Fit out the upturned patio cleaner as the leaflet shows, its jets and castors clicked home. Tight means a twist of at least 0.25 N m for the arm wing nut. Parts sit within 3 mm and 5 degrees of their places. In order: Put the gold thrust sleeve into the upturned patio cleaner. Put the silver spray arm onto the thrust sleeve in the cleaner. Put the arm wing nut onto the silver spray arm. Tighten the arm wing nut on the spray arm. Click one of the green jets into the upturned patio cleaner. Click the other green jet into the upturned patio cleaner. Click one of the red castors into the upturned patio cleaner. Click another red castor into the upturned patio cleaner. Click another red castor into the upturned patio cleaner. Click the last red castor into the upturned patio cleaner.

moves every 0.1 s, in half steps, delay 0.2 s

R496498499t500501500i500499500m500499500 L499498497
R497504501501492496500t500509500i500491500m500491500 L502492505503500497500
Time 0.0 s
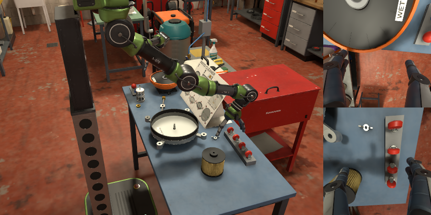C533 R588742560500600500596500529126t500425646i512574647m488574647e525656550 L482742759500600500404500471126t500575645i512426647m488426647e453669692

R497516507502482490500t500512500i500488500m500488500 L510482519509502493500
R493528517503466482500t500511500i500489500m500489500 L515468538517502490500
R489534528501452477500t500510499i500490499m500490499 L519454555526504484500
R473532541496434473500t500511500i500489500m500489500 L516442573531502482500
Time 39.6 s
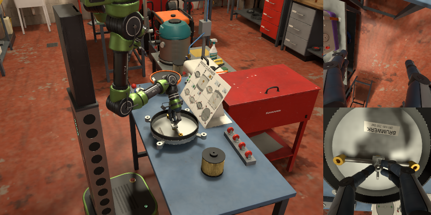C533 R515748591499600501451498587011t500487645i512514647m488514646e447687543 L447736794506599515411512455126t500575645i512426647m488426647e431667712

R499512497
R499508497
R499506497t500511496i500489496m500492497
R499500497t500513494i500488495m500491496
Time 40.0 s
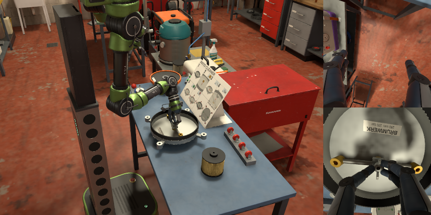C533 R515750591499600501451498587010t500486645i512514647m488514646e447687543 L447736794506599515411512455126t500575645i512426647m488426647e431667712

Rt500514494i500487495m500490496
Rm500491496
hold
hold
hold
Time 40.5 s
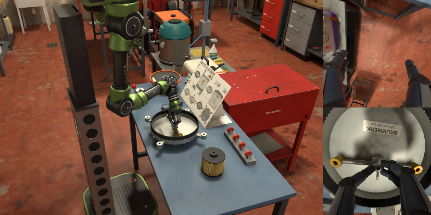C533 R515750591499600502451498587010t500487645i512514647m488514646e447687543 L447736794506599515411512455126t500575645i512426647m488426647e431667712

Rt500512495i500489496m500492497
Rt500505498i500495499m500497499
Rt500499500i500501500m500501500
Rt500498500i500502500m500502500
Rt500497500i500503500m500503500
Rt500496500i500504500m500504500
Rt500489500i500511500m500511500
Rt500487500i500514500m500512501
Ri500510500
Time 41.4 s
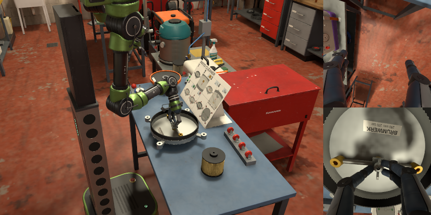C533 R515750591499600501451498587017t500483645i512517647m488517646e447687543 L447736794506599515411512455126t500575645i512426647m488426647e431667712

hold
Rm500502500
hold
R498498496
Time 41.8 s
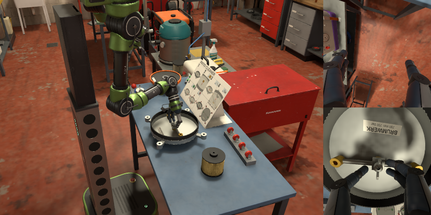C533 R515750591499600501451498587041t500470645i512529647m488529647e447687543 L447736794506599515411512455126t500575645i512426647m488426647e431667712

R476492490500498500500
R446484485503494502500
R427484499505490503500
R421488524507486504500
R444494553507486504500
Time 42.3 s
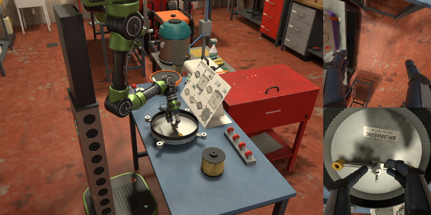C533 R510749590499600502450498586042t500470645i512529647m488529647e445686541 L447736794506599515411512455126t500575645i512426647m488426647e431667712

R474498573507486504500
R514498571506486506500
R548498553506486506500
R567498525509486505500
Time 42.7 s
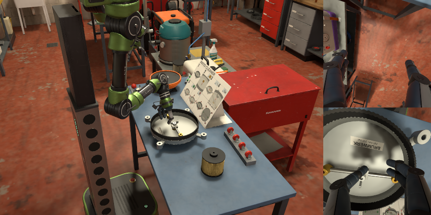C533 R502748598497600505444494582041t500471645i512529647m488529647e446686537 L447736794506599515411512455126t500575645i512426647m488426647e431667712

R572498496507486504500t500494501
R560500465505486503500t500491502
R542500448502486501500t500490502
R519500439502486501500t500491502
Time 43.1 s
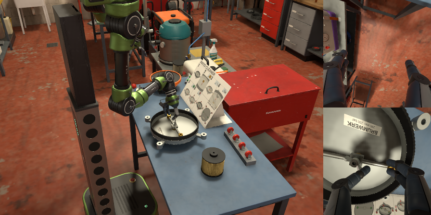C533 R511747603493599508438489578037t500475644i512529647m488529647e450687544 L447736794506599515411512455126t500575645i512426647m488426647e431667713

R497500438500486500500
R473500447500486500500
R454500459499486497500t500497500
R446500482501486498500
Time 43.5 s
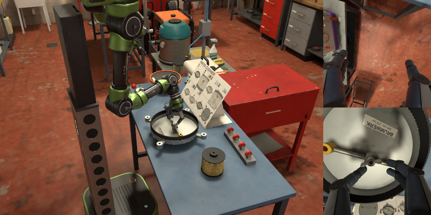C533 R514747595492599508432488572045t500467646i512529647m488529647e446687543 L447736794506599515411512455126t500575645i512426647m488426647e431667712

R443500502500486500500t500500499
R454502524500486500500t500503499
R468502539500486500500t500505499
R491500548500488500500t500506499
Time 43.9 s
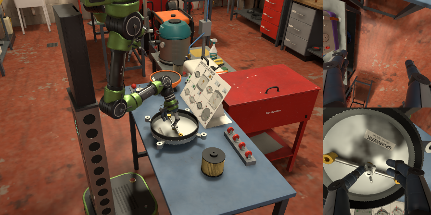C533 R506747592492599508426489567049t500463646i512529647m488529647e441684536 L447736794506599515411512455126t500575645i512426647m488426647e431667712

R513500549502486501500t500507499
R533498538502486501500t500508499
R548500521502484501500
R552500498502486501500
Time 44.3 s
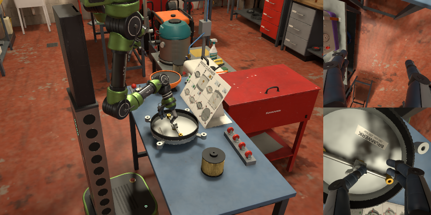C533 R504748599491599506422489561044t500468645i512529647m488529647e444685536 L447736794506599515411512455126t500575645i512426647m488426647e431666712

R550500474500486500500
R533500452500486500500t500497501
R514500441501486498500
R489500440501486498500t500495502
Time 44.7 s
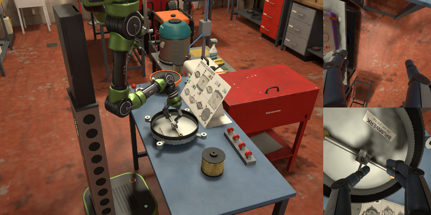C533 R512748599490599506417488555037t500475644i512529647m488529647e446686541 L447736794506599515411512455126t500575645i512426647m488426647e431666713

R467500449501486498500t500495502
R451500465500486500500t500495501
R442502485500486500500t500497500
R446502510500486500500
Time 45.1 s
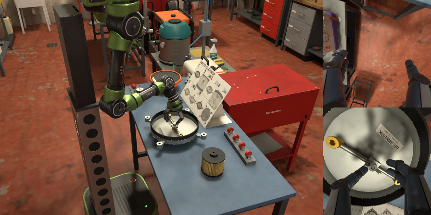C533 R511748591490599506413489548042t500470646i512529647m488529647e440685537 L447736794506599515411512455126t500575645i512426647m488426647e431667712

R455502529500486500500
R476500541500488500500t500503499
R497500549500488500500t500505499
R522500545502486501500t500506499
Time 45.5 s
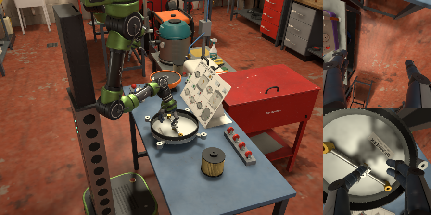C533 R503748592490599504410489541047t500465646i512529647m488529647e438683531 L447736794506599515411512455126t500575645i512426647m488426647e431667712

R541500533502486501500
R550500513502484501500t500503500
R553500492500486500500
R542500467500486500500
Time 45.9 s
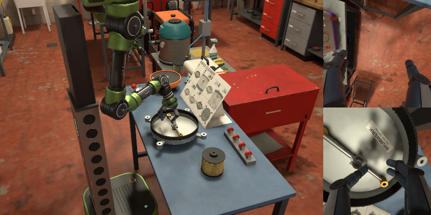C533 R506748598489599504407489535040t500472645i512529647m488529647e442685534 L447736794506599515411512455126t500575645i512426647m488426647e431666713

R530500448500486500500t500497501
R506500439501486498500t500495501
R484500440501486498500
R461500452501486498500t500495501
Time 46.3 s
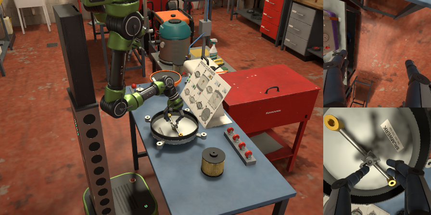C533 R513748595488599503405488527038t500473645i512529647m488529647e441685538 L447736794506599515411512455126t500575645i512426647m488426647e431667712

R448500470500486500500t500497500
R443500495500486500500
R449502516500486500500t500502500
R464502534500486500500t500504499
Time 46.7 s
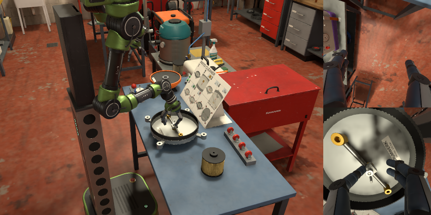C533 R508748588489599502403489520046t500466646i512529647m488529647e434682533 L447736794506599515411512455126t500575645i512426647m488426647e431667712

R483502545500486500500t500506499
R506500550502486501500
R528500544502486501500t500504500
R544500528502486501500t500503500
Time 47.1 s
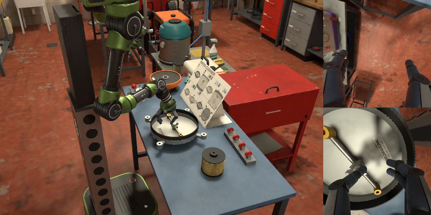C533 R502748592489599501401489513044t500468645i512529647m488529647e436681528 L447736794506599515411512455126t500575645i512426647m488426647e431666713

R553500508502486501500
R551500481500486500500t500498500
R542500460500486500500t500496501
R522500443500486500500t500495501
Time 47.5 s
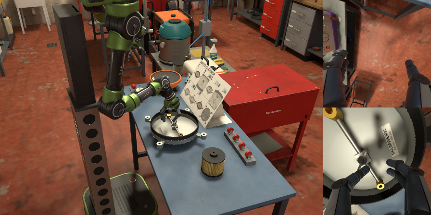C533 R508748597488599500401488505037t500475645i512529647m488529647e439684533 L447736794506599515411512455126t500575645i512426647m488426647e431666713

R500500437500486500500t500495501
R477500445500486500500t500495501
R458500457500486500500t500497500
R448500479500486500500
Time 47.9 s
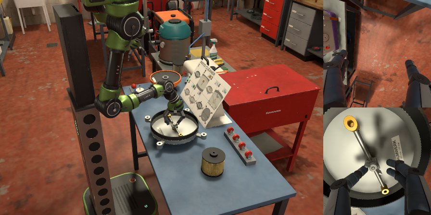C533 R512748590488599499401488497042t500470646i512529647m488529647e435683536 L447736794506599515411512455126t500575645i512426647m488426647e431667712

R444502500500486500500
R453502521500486500500t500503499
R466502538500488500500t500505499
R490502550502486501500t500506499
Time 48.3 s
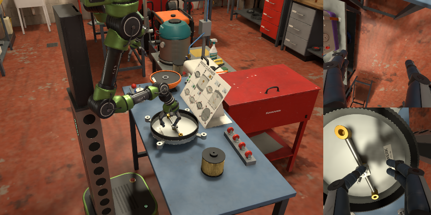C533 R505748587489599498401488489048t500464646i512529647m488529647e429680531 L447736794506599515411512455126t500575645i512426647m488426647e431667712

R512502551500486500500t500504500
R533500542502486501500t500504500
R546500532503484499500
R550498522504482500500
